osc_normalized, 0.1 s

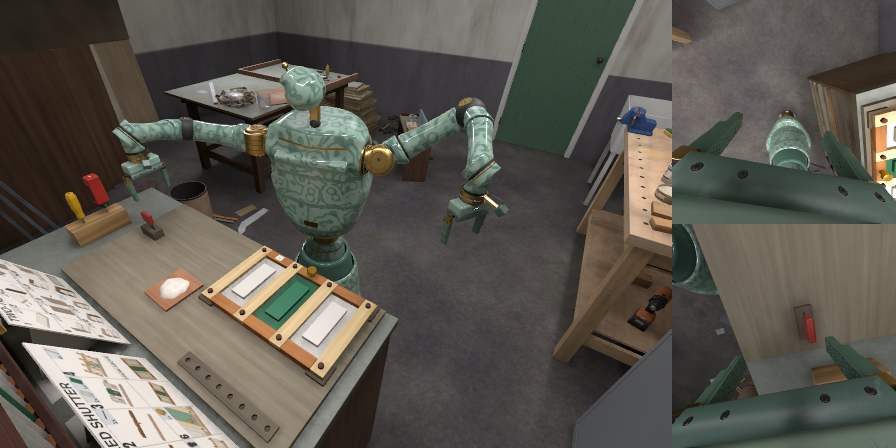R 380 -517 190, -1 3 -100, 97 -25 -1, 110. L 283 537 218, 0 0 -100, 70 -71 0, 110. Base. Camera 1123 444 827, -75 -26 -61, -34 94 1

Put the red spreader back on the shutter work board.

done
